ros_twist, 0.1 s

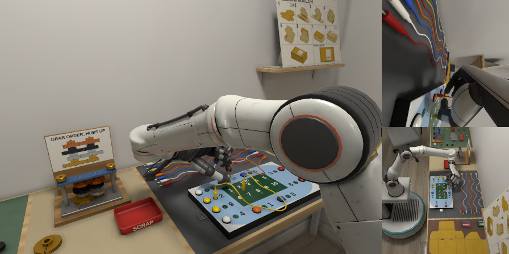R 596 -96 50, -52 -63 -57, 71 -70 12, 6, tips 24 47 154, 25 87 157, 9 62 104, -14 57 93, -30 56 84. Base. Camera 91 312 419, 84 -45 -31, -48 -88 -3

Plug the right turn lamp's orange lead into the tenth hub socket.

twist: {linear: {x: 0.037, y: 0.029, z: 0.074}, angular: {x: 0.26, y: -0.26, z: -0.35}}
gripper: {position: 0.006}
thumb: {thumb_x: 0.000, thumb_y: 0.000, thumb_z: 0.000}
index: {index_x: 0.000, index_y: 0.000, index_z: 0.000}
middle: {middle_x: 0.000, middle_y: 0.000, middle_z: 0.000}
ring: {ring_x: 0.001, ring_y: 0.000, ring_z: 0.009}
little: {little_x: 0.000, little_y: 0.000, little_z: 0.000}
cmd_vel: {linear: {x: 0.000, y: 0.000}, angular: {z: 0.00}}
